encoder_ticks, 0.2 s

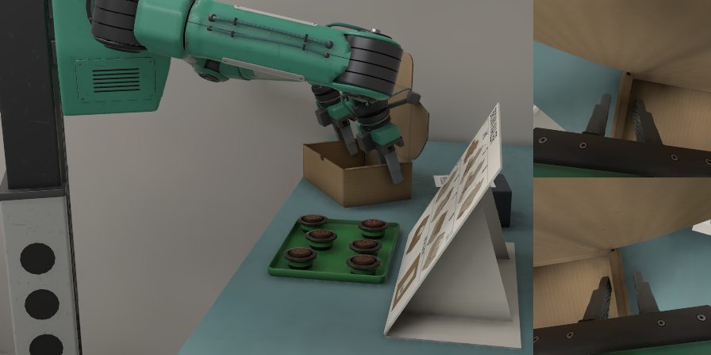R joints 78 22 -102 96 -123 69 -106, 611 -22 941, 33 6 -94, 16 -99 0, 30. L joints 47 42 -64 111 41 -87 68, 578 203 945, 34 5 -94, 15 -99 1, 30. Torso joints 764. Base. Camera 38 -1740 1475, 17 94 -29, 98 -18 -2
2930,2293,891,3141,643,2829,845,30,2584,2526,1316,3306,2512,1053,2827,30,764,0,0,2048

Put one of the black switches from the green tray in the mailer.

2966,2310,910,3175,675,2858,840,30,2619,2539,1331,3340,2552,1013,2831,30,763,0,0,2048
